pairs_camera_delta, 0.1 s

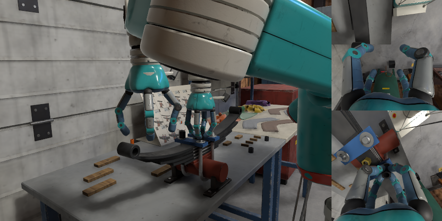R 105 71 761, 2 99 17, -41 16 -90, 13, tips 0 -14 122, 13 0 123, 0 13 123, -15 0 123. L -34 36 510, 4 98 17, 99 -5 10, 77, tips 0 45 123, 45 0 123, 0 -45 123, -45 0 123. Base. Camera 381, -3 -98 -17

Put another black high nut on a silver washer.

R: position x=+0 y=+0 z=+0 rotation rx=+0.0 ry=-0.1 rz=-0.1 grip=-13 thumb thumb_x=+0 thumb_y=+12 thumb_z=-6 index index_x=-17 index_y=-2 index_z=-9 middle middle_x=+1 middle_y=-17 middle_z=-9 ring ring_x=+16 ring_y=-2 ring_z=-8 | L: position x=+0 y=+0 z=+0 grip=-1 thumb thumb_x=+0 thumb_y=+0 thumb_z=+0 index index_x=+0 index_y=+0 index_z=+0 middle middle_x=+0 middle_y=+0 middle_z=+0 ring ring_x=+0 ring_y=+0 ring_z=+0 | base forward=+0 left=+0 turn_left=+0.0
